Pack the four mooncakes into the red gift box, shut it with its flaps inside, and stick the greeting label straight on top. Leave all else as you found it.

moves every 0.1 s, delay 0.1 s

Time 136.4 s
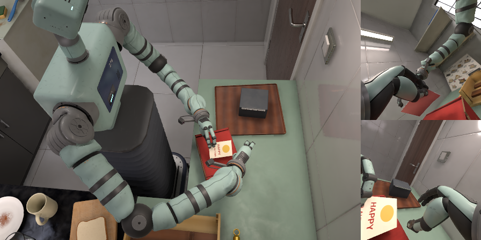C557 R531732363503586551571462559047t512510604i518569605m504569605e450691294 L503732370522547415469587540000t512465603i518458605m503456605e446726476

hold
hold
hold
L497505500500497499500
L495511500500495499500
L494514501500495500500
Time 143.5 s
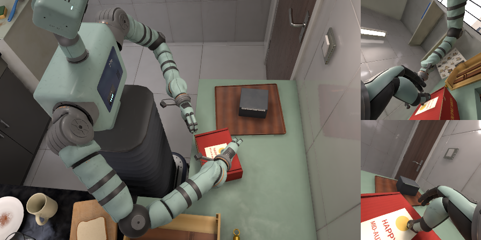C557 R522743372505586551574463556047t513509604i518569605m504569605e447696295 L486732388520564426462575554015t513475605i517447605m504447605e445716502

R499496501
R497493501t500498501
R489495501t499500500
R481499501t499502499
R486503501
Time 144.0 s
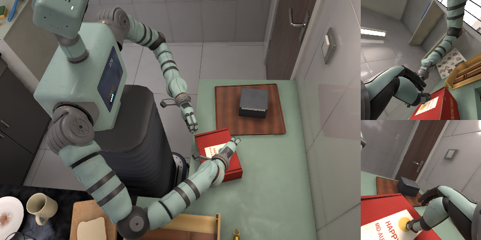C557 R519741372505586551574463556049t513508605i518569605m504569605e446694293 L486732388520564426462575554015t513475605i517447605m504447605e445716502

R494506501
R499500501t500501500
R498494501e503492496
R490493501e499490492
R482497501
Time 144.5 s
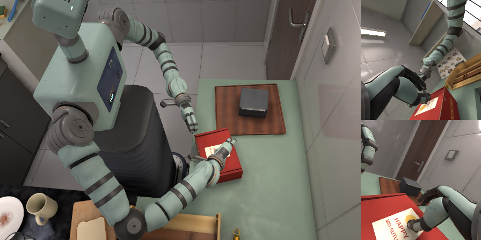C557 R515742372505586551574463556046t513510604i518569605m504569605e444692290 L486732388520564426462575554015t513475605i517447605m504447605e445716502

R485504501
R493506501
R499499501
R498493501
R490494501
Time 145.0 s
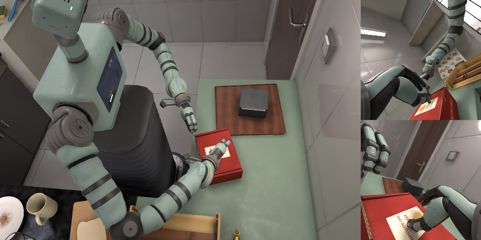C557 R511742372505586551574462556046t513511604i518569605m504569605e442692289 L485732388520564426462575554015t513475605i517447605m504447605e445716502

R482498501
R486503502
R494506501e500501501
R498504501
hold
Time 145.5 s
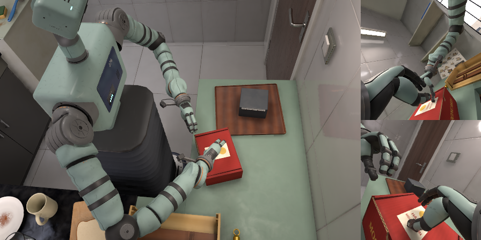C557 R506743372505586551574462556045t514512604i518569605m504569605e441691287 L485732388520564426462575554015t513475605i517447605m504447605e445716502

Rt499498500
hold
R499500501t498497500 Lt500503500i500497500m500497500
R499493500t498496500 Lt500509500i500491500m500491500
R500485497 Lt500514500i500486500m500486500
R500479486t499499500 Lt500512500i500487500m500488500
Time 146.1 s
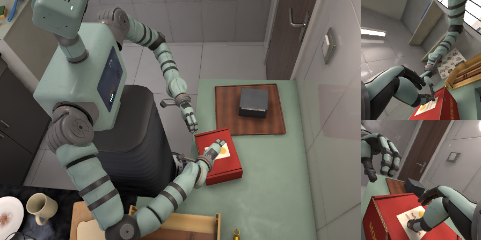C557 R506741372505586551574463556047t512509604i518569605m504569605e441689285 L486732388520564426462575554029t513482605i517440605m504439605e445716502

R500477473t500501500
R500477465
R500478461
R500479462
R500481466
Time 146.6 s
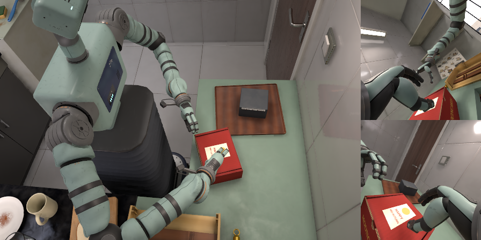C557 R507730355505586551574462556047t512510604i518569605m504569605e433683279 L485732388520564426462575554045t512489605i517432605m504432605e445716502

R500486475
R500491484
R500495492
hold
hold
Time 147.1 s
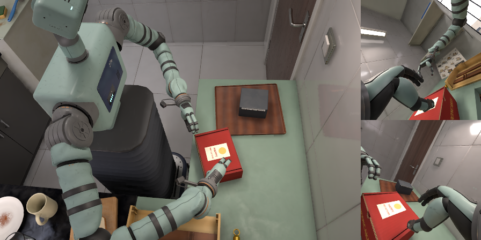C557 R508725344505586551574462556047t512510604i518569605m504569605e427681276 L486732388520564426462575554045t512489605i517432605m504432605e445716502

hold
hold
hold
hold
hold
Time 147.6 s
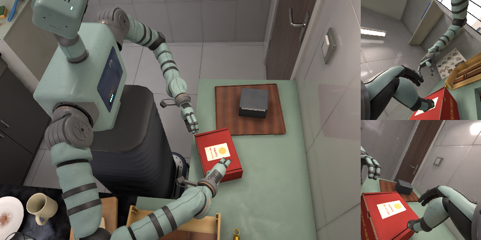C557 R508725345505586551574462556047t512510604i518569605m504569605e427681276 L486732388520564426462575554045t512489605i517432605m504432605e445716502

hold
L499498501
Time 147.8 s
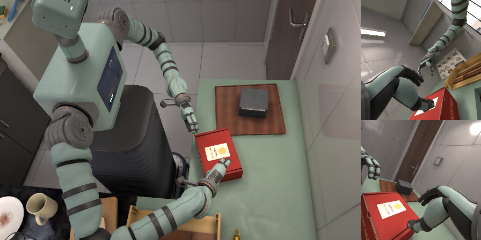C557 R508725345505586551574462556047t512510604i518569605m504569605e427681276 L486732388520564426462575554045t512489605i517432605m504432605e445716502

hold
hold
hold
hold
hold
R499498501
done
